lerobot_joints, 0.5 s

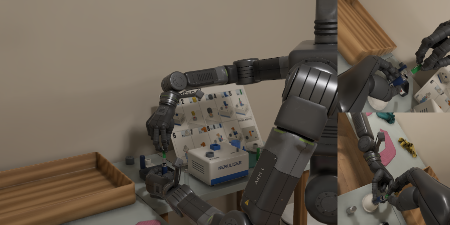R joints 78 37 -83 90 102 -57 -40, 479 -68 161, 3 2 -100, 7 100 2, 1, tips 14 38 124, 23 51 125, 6 57 124, -10 43 56, -22 42 51. L joints 20 20 -50 86 57 1 57, 482 -60 75, 16 -98 -10, -99 -16 0, 13, tips 15 -32 124, 25 -59 126, 7 -60 125, -10 -43 56, -22 -42 51. Torso joints 339. Base. Camera -38 1088 600, 38 -89 -25, -92 -38 -5
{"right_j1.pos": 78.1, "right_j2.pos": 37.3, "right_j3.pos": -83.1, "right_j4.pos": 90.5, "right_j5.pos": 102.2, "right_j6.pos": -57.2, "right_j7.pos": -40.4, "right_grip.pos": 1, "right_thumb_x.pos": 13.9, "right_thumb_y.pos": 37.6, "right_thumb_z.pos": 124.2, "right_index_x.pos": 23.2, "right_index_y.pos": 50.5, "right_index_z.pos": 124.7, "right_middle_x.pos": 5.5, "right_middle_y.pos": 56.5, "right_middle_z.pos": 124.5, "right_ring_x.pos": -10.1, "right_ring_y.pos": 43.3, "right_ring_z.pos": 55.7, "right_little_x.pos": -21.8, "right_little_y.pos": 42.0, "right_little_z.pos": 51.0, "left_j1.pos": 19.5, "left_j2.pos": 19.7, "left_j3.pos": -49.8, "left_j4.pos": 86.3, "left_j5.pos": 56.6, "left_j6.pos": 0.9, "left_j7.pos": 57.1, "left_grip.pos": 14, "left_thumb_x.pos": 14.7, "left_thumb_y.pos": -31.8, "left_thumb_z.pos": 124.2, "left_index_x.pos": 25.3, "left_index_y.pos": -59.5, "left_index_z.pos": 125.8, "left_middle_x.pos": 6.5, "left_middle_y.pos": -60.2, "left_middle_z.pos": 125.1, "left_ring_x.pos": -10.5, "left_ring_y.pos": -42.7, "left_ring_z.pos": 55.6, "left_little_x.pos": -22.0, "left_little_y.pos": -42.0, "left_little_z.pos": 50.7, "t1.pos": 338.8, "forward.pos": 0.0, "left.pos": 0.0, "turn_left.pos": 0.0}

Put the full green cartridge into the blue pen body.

{"right_j1.pos": 77.1, "right_j2.pos": 37.2, "right_j3.pos": -83.3, "right_j4.pos": 90.2, "right_j5.pos": 101.8, "right_j6.pos": -56.5, "right_j7.pos": -41.0, "right_grip.pos": 0, "right_thumb_x.pos": 12.7, "right_thumb_y.pos": 46.1, "right_thumb_z.pos": 121.6, "right_index_x.pos": 23.0, "right_index_y.pos": 49.3, "right_index_z.pos": 124.0, "right_middle_x.pos": 5.5, "right_middle_y.pos": 49.9, "right_middle_z.pos": 121.4, "right_ring_x.pos": -10.2, "right_ring_y.pos": 43.6, "right_ring_z.pos": 55.6, "right_little_x.pos": -21.2, "right_little_y.pos": 41.4, "right_little_z.pos": 51.5, "left_j1.pos": 19.6, "left_j2.pos": 19.8, "left_j3.pos": -50.1, "left_j4.pos": 86.0, "left_j5.pos": 56.6, "left_j6.pos": 1.1, "left_j7.pos": 57.0, "left_grip.pos": 0, "left_thumb_x.pos": 13.7, "left_thumb_y.pos": -53.8, "left_thumb_z.pos": 116.2, "left_index_x.pos": 22.6, "left_index_y.pos": -47.7, "left_index_z.pos": 121.7, "left_middle_x.pos": 5.3, "left_middle_y.pos": -50.2, "left_middle_z.pos": 120.9, "left_ring_x.pos": -10.7, "left_ring_y.pos": -42.6, "left_ring_z.pos": 55.6, "left_little_x.pos": -21.3, "left_little_y.pos": -41.1, "left_little_z.pos": 51.4, "t1.pos": 338.7, "forward.pos": 0.0, "left.pos": 0.0, "turn_left.pos": 0.0}
